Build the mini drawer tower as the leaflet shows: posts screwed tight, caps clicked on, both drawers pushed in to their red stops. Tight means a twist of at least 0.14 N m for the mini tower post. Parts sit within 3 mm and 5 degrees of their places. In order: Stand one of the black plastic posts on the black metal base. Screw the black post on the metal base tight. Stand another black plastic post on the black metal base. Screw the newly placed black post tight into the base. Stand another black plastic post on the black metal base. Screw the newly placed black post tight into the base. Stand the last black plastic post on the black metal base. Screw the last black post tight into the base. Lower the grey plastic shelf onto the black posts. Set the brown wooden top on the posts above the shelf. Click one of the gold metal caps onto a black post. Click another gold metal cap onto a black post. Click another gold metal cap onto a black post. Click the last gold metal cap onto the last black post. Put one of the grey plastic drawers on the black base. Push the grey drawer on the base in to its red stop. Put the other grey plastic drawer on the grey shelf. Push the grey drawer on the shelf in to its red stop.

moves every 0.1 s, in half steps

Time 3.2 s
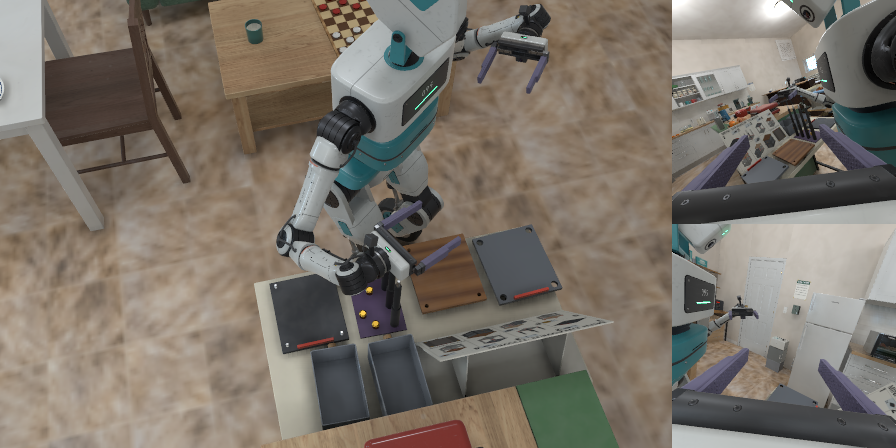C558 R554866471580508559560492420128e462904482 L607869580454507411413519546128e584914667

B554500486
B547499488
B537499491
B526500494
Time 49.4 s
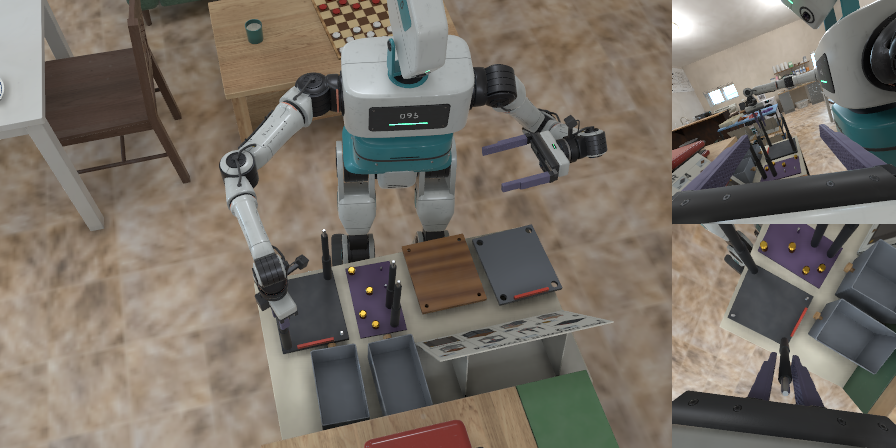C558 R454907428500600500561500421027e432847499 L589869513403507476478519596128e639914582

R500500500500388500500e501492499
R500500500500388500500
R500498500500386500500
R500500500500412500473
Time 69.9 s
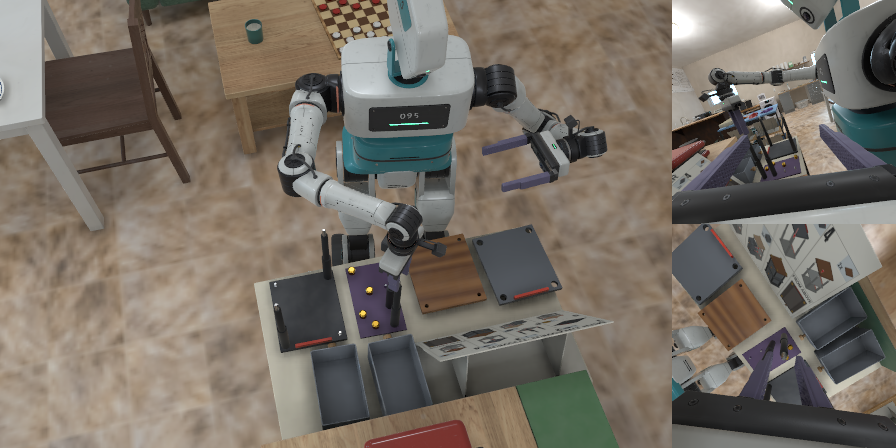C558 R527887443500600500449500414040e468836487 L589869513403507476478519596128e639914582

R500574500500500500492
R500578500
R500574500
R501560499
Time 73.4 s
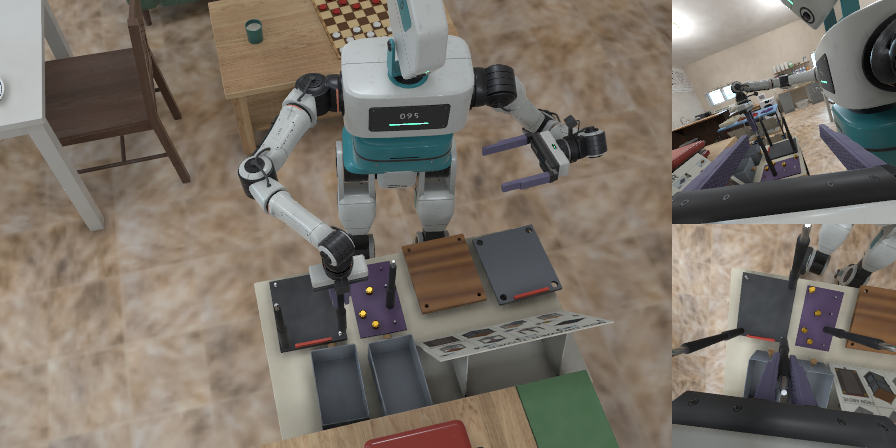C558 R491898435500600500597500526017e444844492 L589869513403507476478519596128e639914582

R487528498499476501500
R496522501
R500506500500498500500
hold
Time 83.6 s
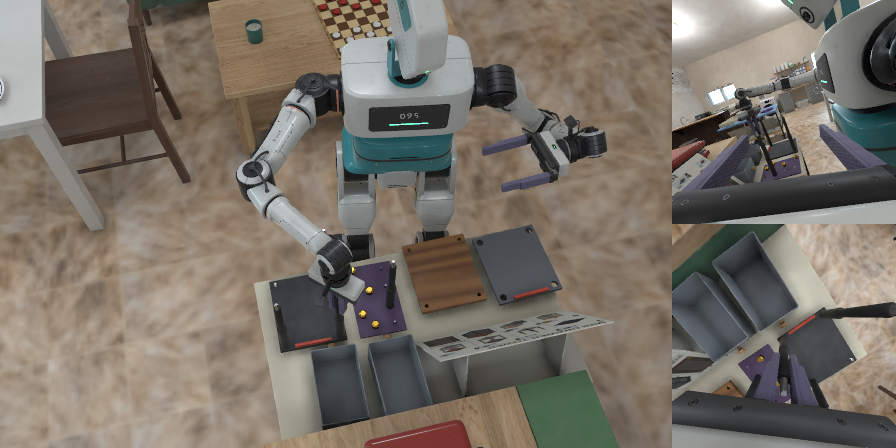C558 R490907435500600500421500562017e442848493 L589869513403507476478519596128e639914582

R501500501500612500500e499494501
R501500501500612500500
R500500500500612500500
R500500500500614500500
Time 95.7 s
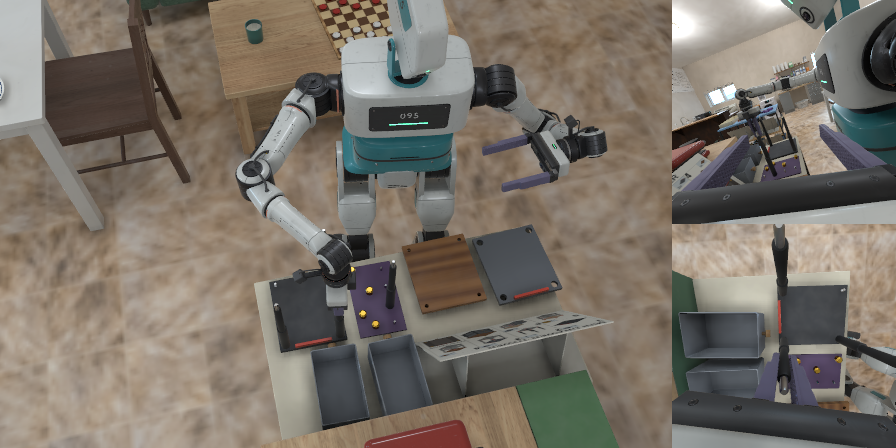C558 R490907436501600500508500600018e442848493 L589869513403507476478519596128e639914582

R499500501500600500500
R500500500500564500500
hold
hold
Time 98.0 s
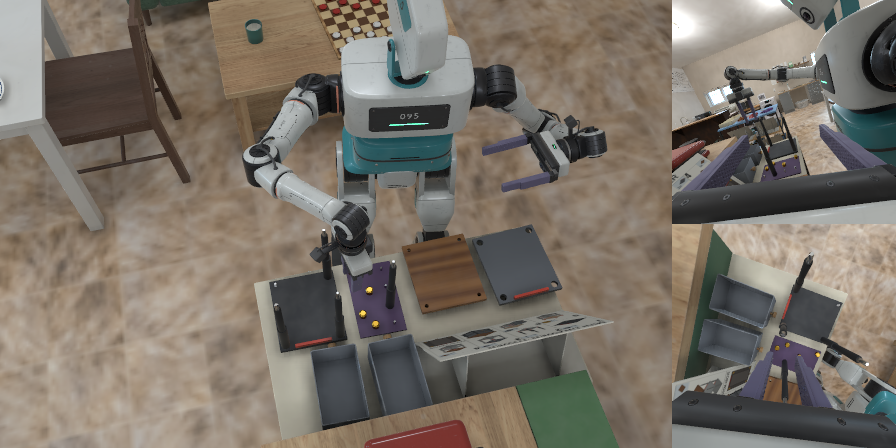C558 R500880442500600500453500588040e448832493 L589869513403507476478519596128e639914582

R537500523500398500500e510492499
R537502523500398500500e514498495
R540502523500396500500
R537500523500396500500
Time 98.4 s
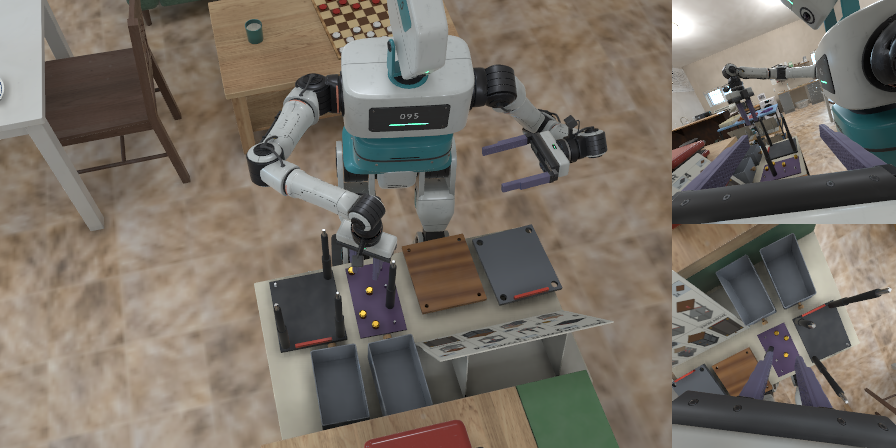C558 R509880447500600500404500530040e451831492 L589869513403507476478519596128e639915582

R537500523501398499500e516494497
R538500522501398499500e517488498
R540500523500398500500e519492497
R538500525500398500500
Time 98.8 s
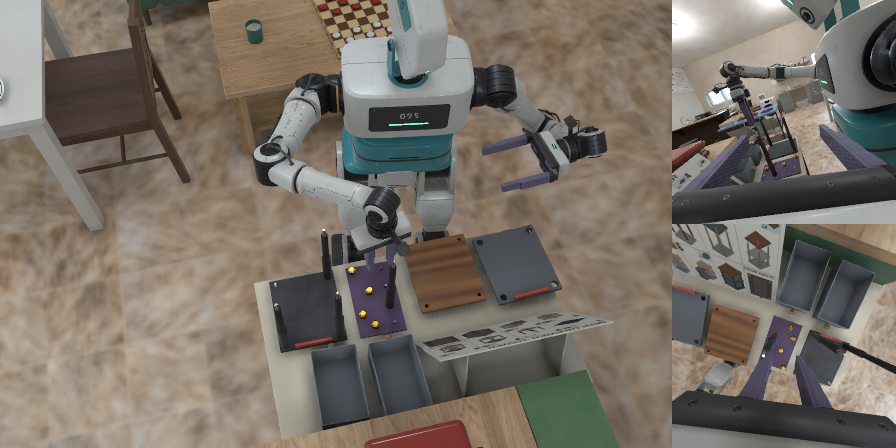C558 R517880452500600500411500454040e455830491 L589869513403507476478519596128e639914582

R534500523500404500500
R530502519500416500500
R523506514500436500500e508494500
R515512508501458499500e503490503
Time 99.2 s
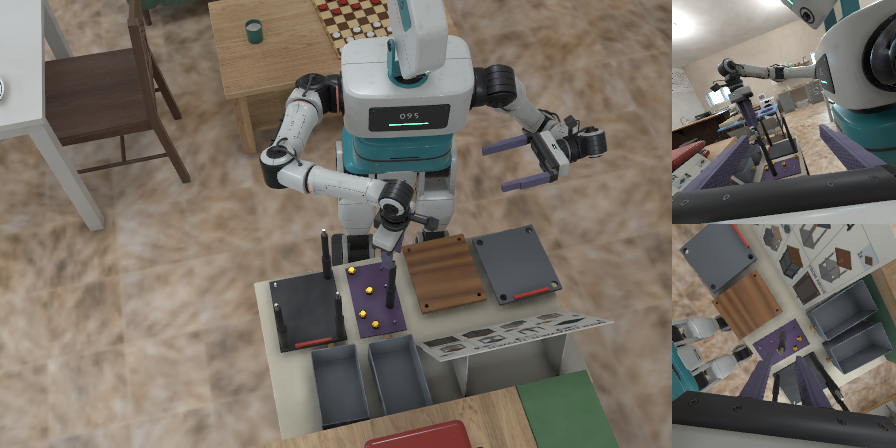C558 R524881457500600500456500410040e459830490 L589869513403507476478519596128e639914582

R507510505501478499500
R503506503500492500500
hold
R500500500
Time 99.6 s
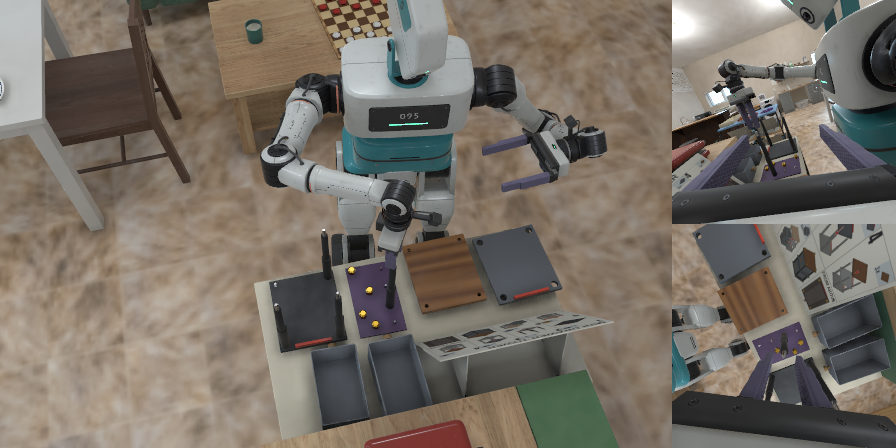C558 R525882457500600500466500406040e459829491 L589869513403507476478519596128e639914582

hold
R500510500
R500528500
R500548500500500500495
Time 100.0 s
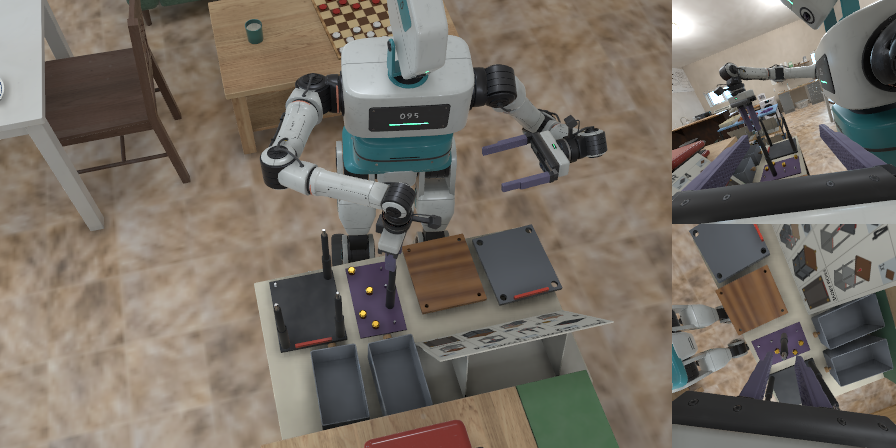C558 R525886457500600500465500406040e458831490 L589869513403507476478519596128e639914582

R501566499
R500576500500500500492
R500580500
R500570500
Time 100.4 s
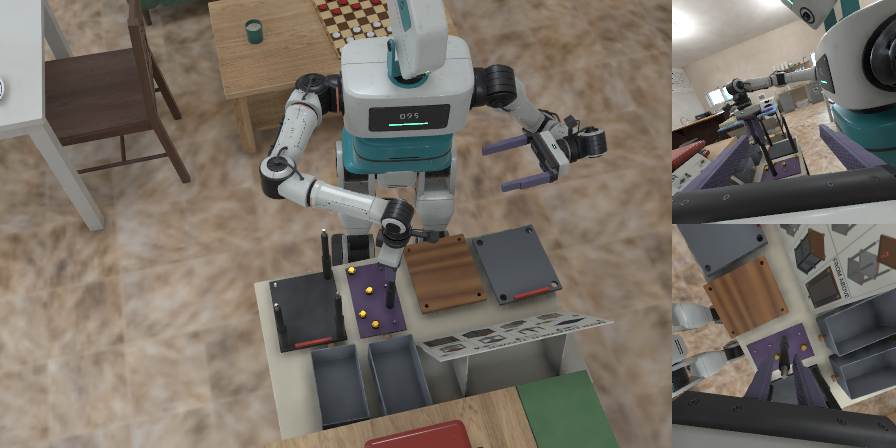C558 R525903457500600500465500406032e457839489 L589869513403507476478519596128e639914582

R500552500
R500532500
R500514500
R500502500499500499497
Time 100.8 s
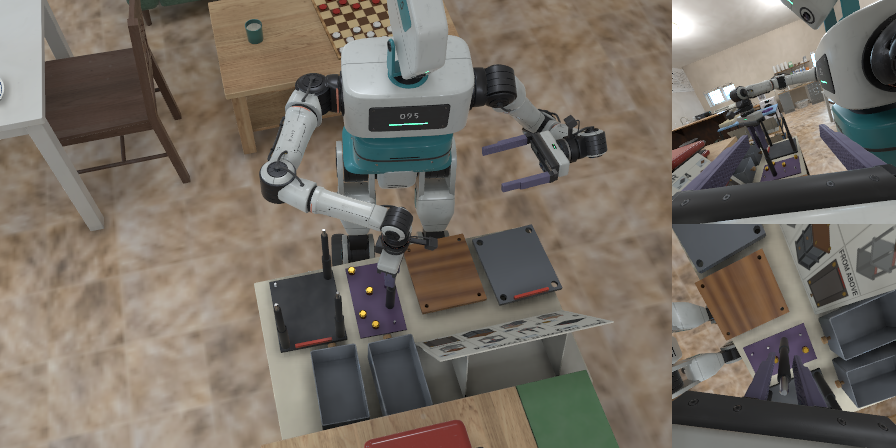C558 R525909457500600500465500406032e456843488 L589869513403507476478519596128e639914582

hold
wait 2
R500500500
hold
hold
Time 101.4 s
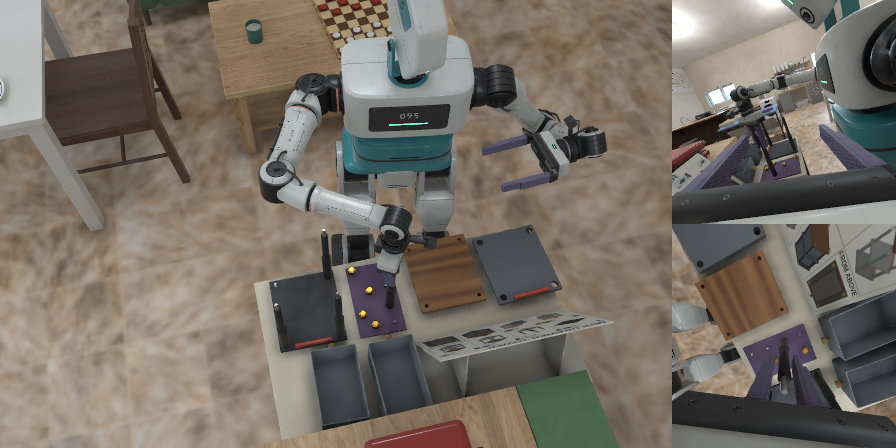C558 R525909457500600500465500406029e456842488 L589869513403507476478519596128e639914582

R500500500500500500471
hold
hold
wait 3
R500482500
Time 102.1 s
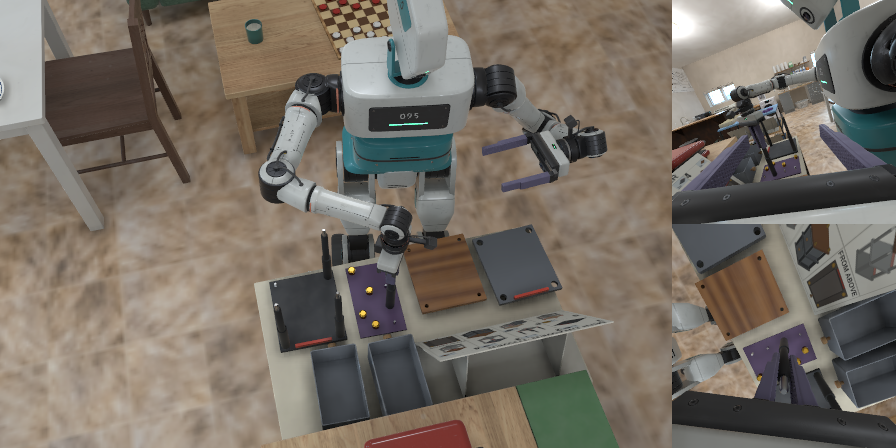C558 R525909457500600500465500406017e456842488 L589869513403507476478519596128e639914582

R497462500500498500500
R481456503500486500500
R457460509500468500500
R426476516500442500500
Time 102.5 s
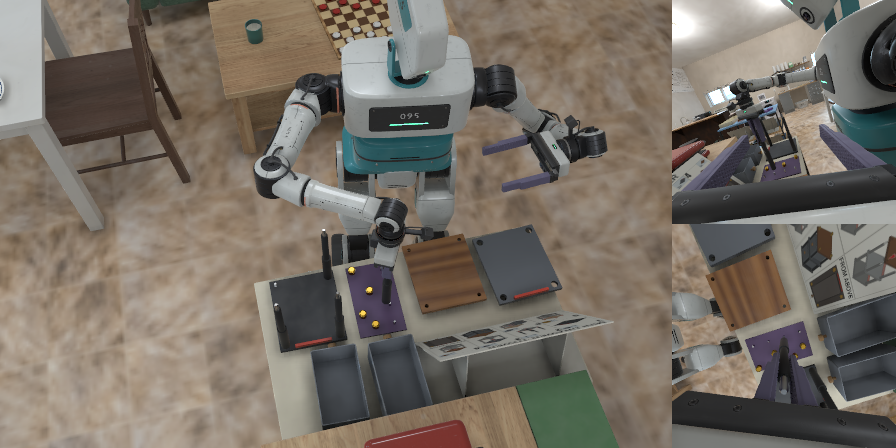C558 R520900458501600499477499403017e452839490 L589869513403507476478519596128e639914582

R400490520501422501500
R386496522503414500500
R381496523503410500500e405508556
R381496523501408501500e413504562
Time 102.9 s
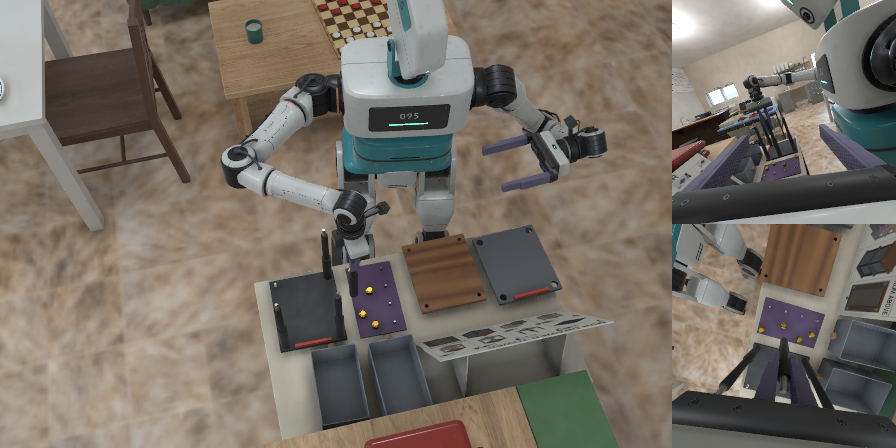C558 R496899463501600500539499408017e431841500 L589869513403507476478519596128e639914582

R383494522500408503500
R383496522501408501500
R381496523501408501500
R383496525501408501500
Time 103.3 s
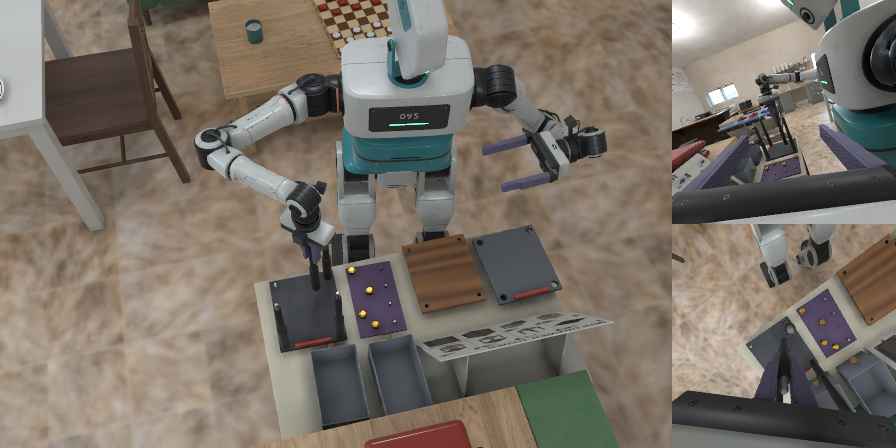C558 R470898468501600500589499455017e414844516 L589869513403507476478519596128e639915582

R386496522501410501500
R397500520501420501500
R416504517499434501500
R447516510499456501500
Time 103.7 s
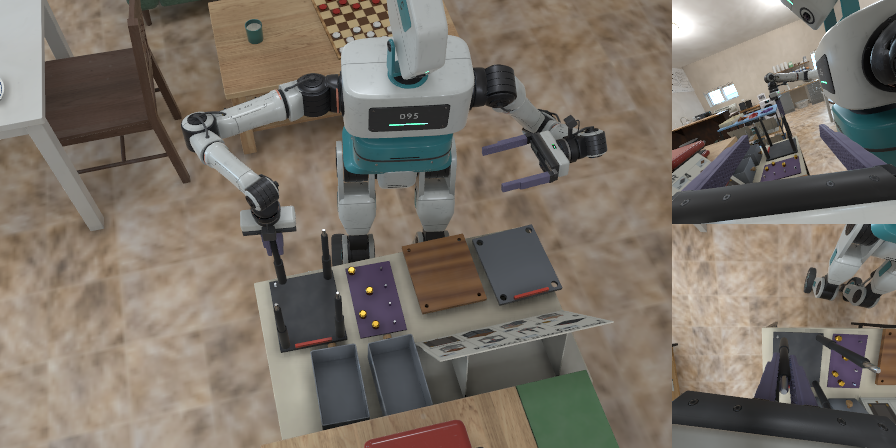C558 R450898472501600501600499508017e405847531 L589869513403507476478519596128e639915582

R474524504501478501500
R492518500
R499506499
hold
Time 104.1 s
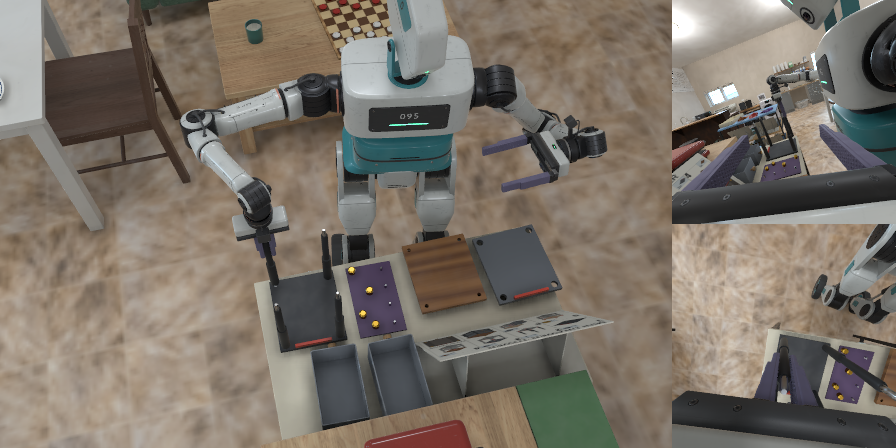C558 R444901473500600501597500523017e404849533 L589869513403507476478519596128e639915582

R501500501
hold
R500506500
R500512500
R500516500
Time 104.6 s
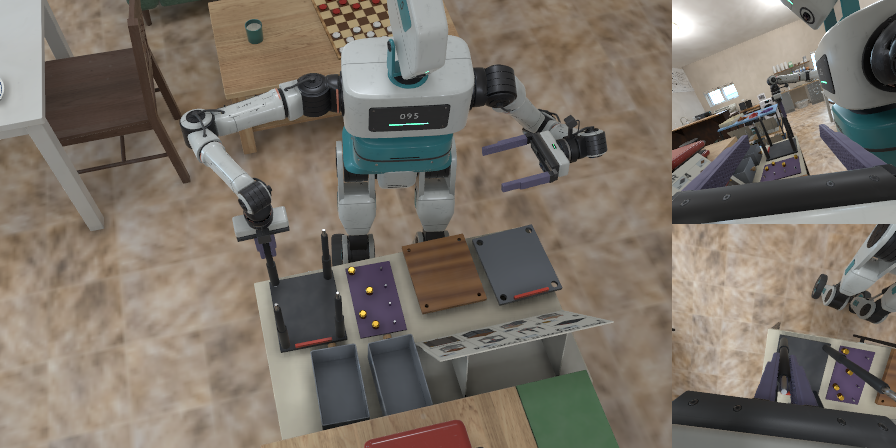C558 R444903473500600501597500523017e404849534 L589869513403507476478519596128e639915582

R500516500
R501516499
R501522499
hold
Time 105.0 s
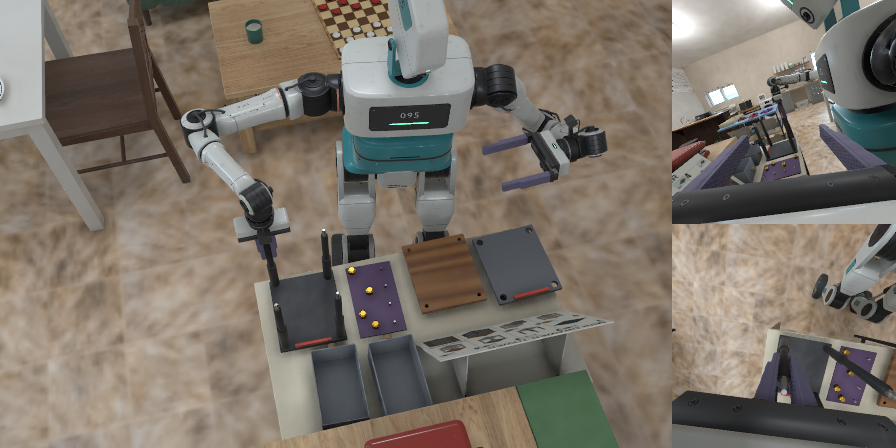C558 R445904473500600501597500523017e404849533 L589869513403507476478519596128e639914582

R497522500499498499500
hold
hold
R500512500
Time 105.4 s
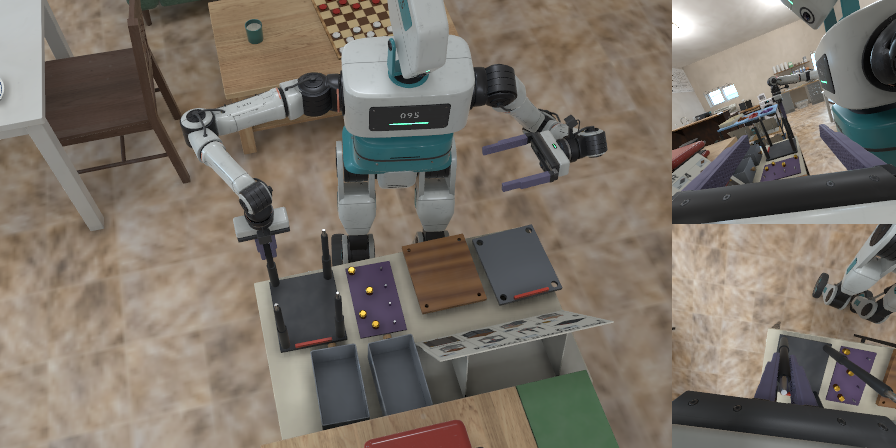C558 R445904473500600500597500523017e403849534 L589869513403507476478519596128e639915582

R500500500
R500490500
R500482500
R500484500e501488499
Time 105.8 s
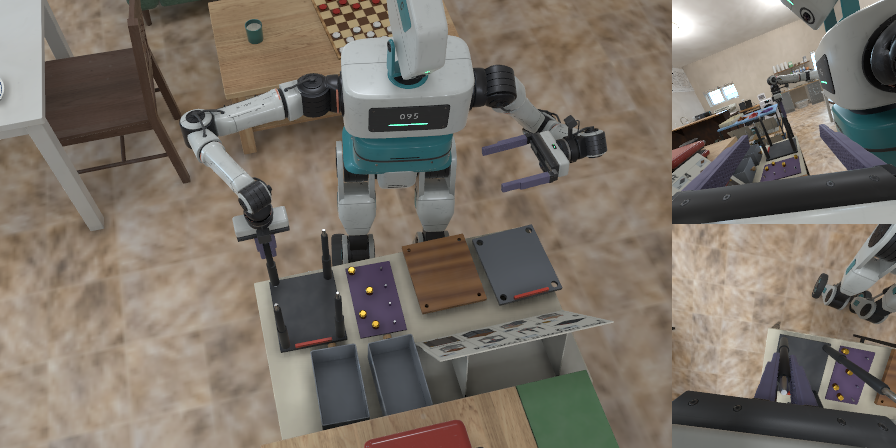C558 R445902473500600500597500523017e404849534 L589869513403507476478519596128e639915582

hold
hold
hold
R500506500
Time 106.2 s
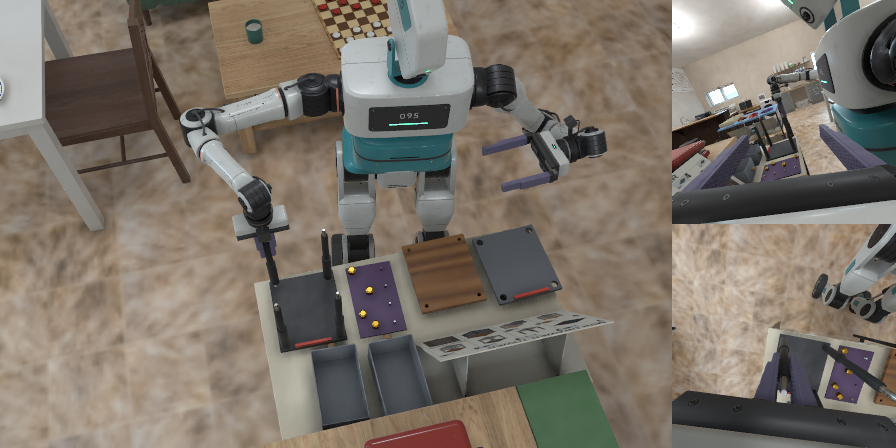C558 R445901473500600500597500523017e404848534 L589869513403507476478519596128e639914582

R500514500
R500518500
R501518499
R501516499
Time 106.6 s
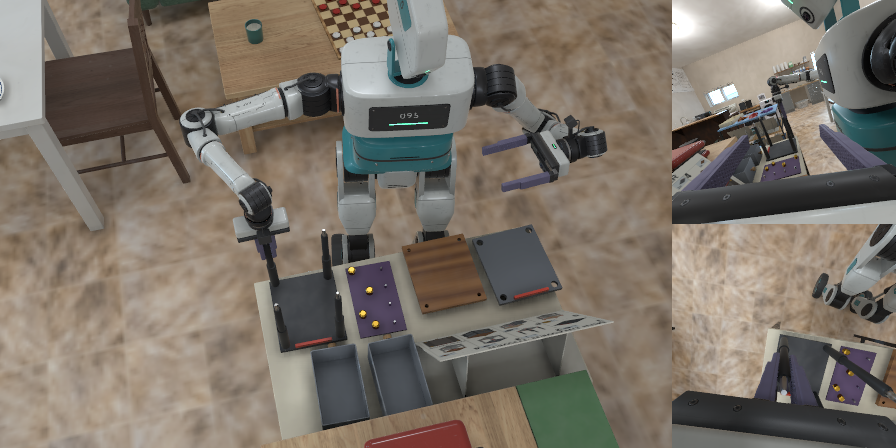C558 R445904473500600500597500523017e403848534 L589869513403507476478519596128e639914582

R499522499
R499524499
hold
hold
R499512501
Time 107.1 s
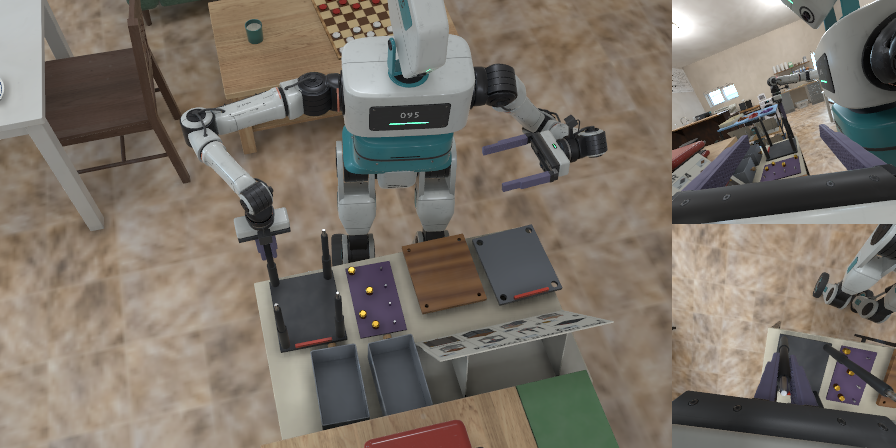C558 R445904472500600500597500523017e404849534 L589869513403507476478519596128e639914582

R499502501
R499492501
R499482501
R500484500
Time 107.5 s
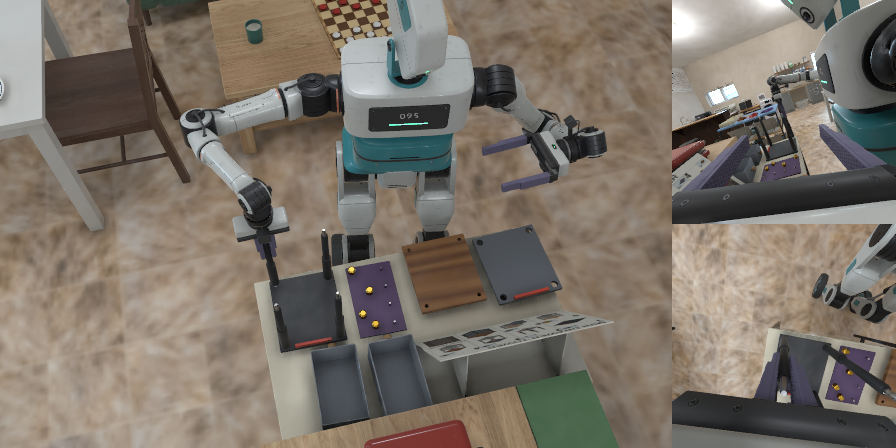C558 R445902472500600500597500523017e404848534 L589869513403507476478519596128e639914582

hold
hold
R501506499
R501514499
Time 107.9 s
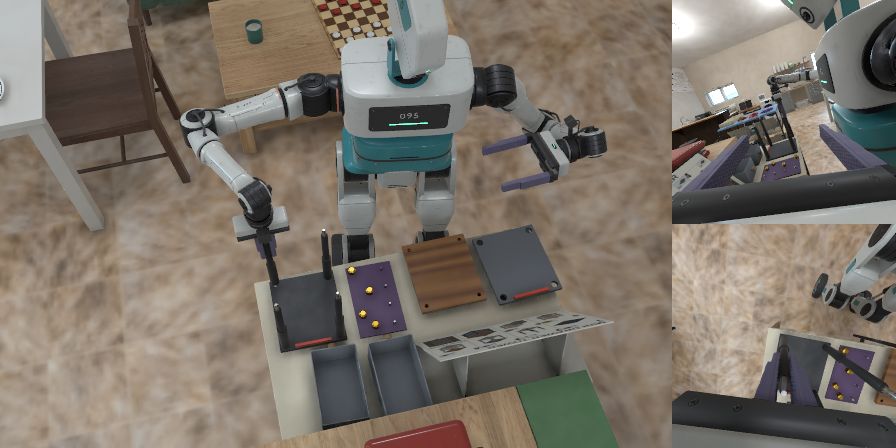C558 R445902472500600500597500523017e404848534 L589869513403507476478519596128e639914582

R499518499
R499518499
R500518500
R500524500
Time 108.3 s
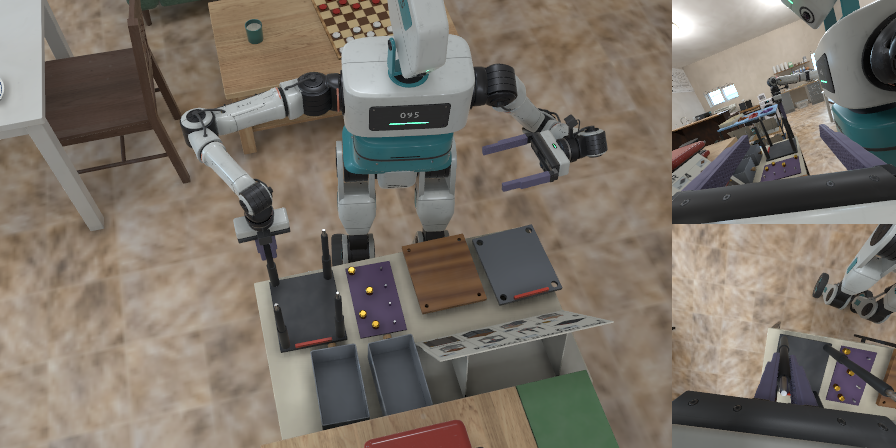C558 R445904472500600500597500523017e404849534 L589869513403507476478519596128e639914582

hold
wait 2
R499514501
R499502501
R499492501
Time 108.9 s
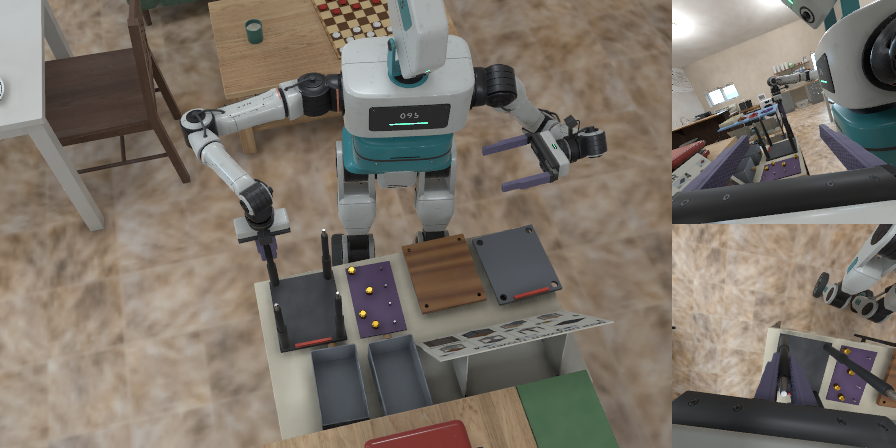C558 R445904472500600500597500523017e404849534 L589869513403507476478519596128e639914582

R499484501
R500484500
hold
hold
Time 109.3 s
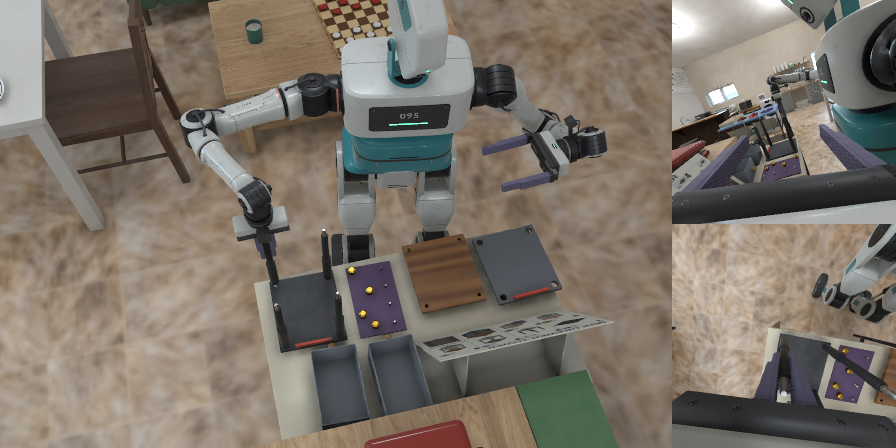C558 R445902472500600500597500523017e404848534 L589869513403507476478519596128e639914582

hold
R501506499
R500514497
R499518499
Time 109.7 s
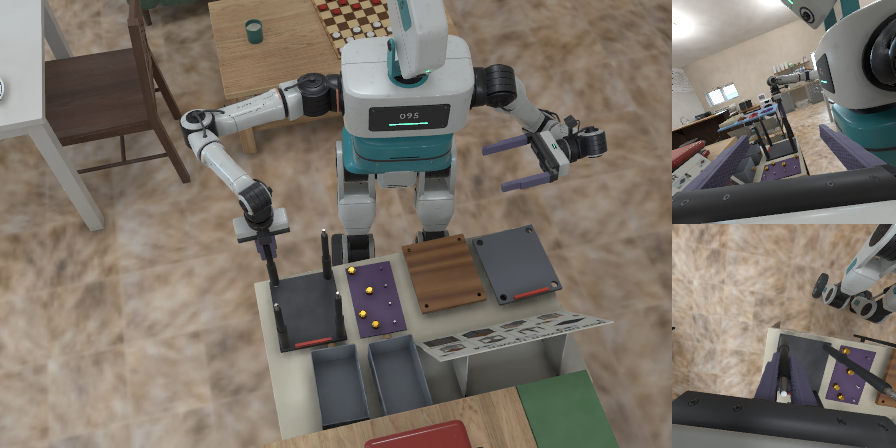C558 R445904472500600500597500524017e404849533 L589869513403507476478519596128e639914582

R500516500
R500516500
R500522500
R499524499
hold
